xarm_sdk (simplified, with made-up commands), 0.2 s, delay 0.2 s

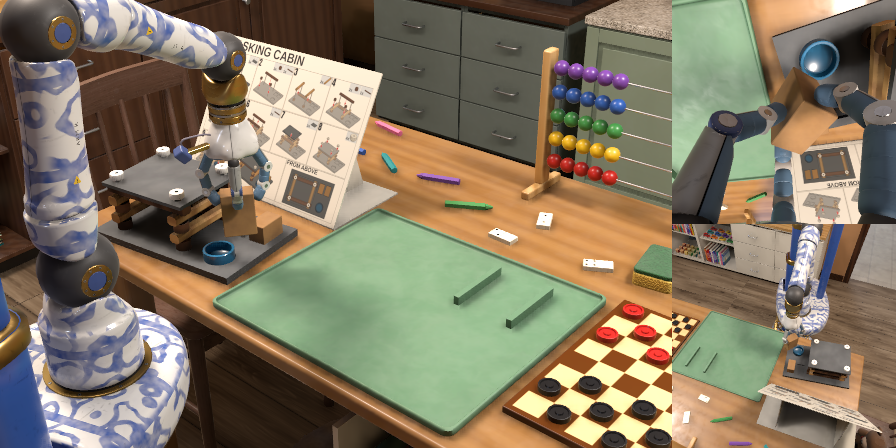R 376 -74 144, 3 1 -100, 84 54 3, 39, tips 0 -6 145, 34 19 146, -34 18 146. Base. Camera -786 -801 840, 79 37 -48, 41 -91 -4
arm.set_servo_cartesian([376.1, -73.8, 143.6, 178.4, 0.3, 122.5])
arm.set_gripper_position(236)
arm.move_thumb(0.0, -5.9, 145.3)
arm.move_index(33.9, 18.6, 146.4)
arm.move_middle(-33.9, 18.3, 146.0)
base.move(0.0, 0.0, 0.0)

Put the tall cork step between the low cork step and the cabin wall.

arm.set_servo_cartesian([441.3, -49.6, 139.6, 177.1, 0.1, 150.3])
arm.set_gripper_position(147)
arm.move_thumb(0.0, -2.7, 143.2)
arm.move_index(26.2, 15.6, 145.3)
arm.move_middle(-26.1, 15.2, 144.5)
base.move(0.0, -0.1, 0.0)
